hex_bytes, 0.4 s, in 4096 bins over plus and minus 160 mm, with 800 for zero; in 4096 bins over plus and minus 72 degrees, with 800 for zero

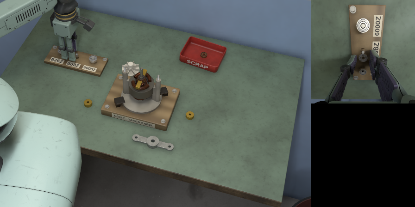R -234 1126 1124, 0 100 0, -29 0 -96, 31. Base. Camera 1166, 2 78 63, 100 -3 0

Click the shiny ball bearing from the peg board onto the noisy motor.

80080A854800800800BD9800800800
